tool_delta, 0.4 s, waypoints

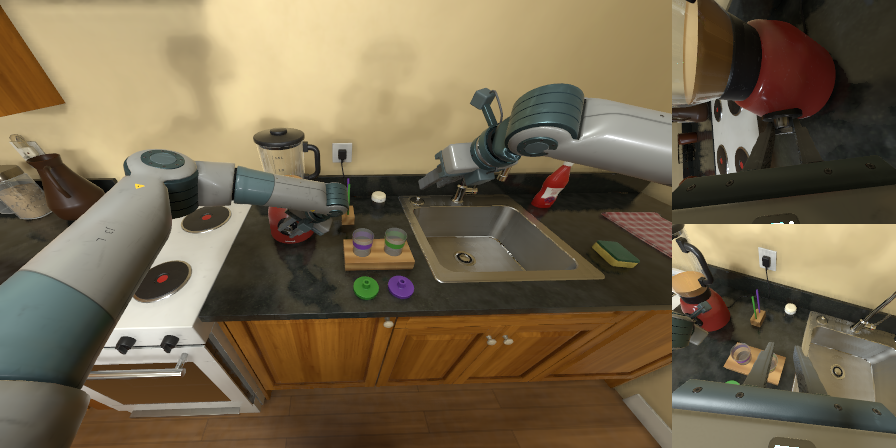R 237 262 497, -14 71 69, 98 0 20, 36. L -163 480 574, -61 70 37, 75 66 -2, 33. Base. Head 0 38. Camera 566, 0 62 79, 100 0 0

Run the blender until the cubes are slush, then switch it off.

R500500500500499500500 L500500500496500499467 B500501500
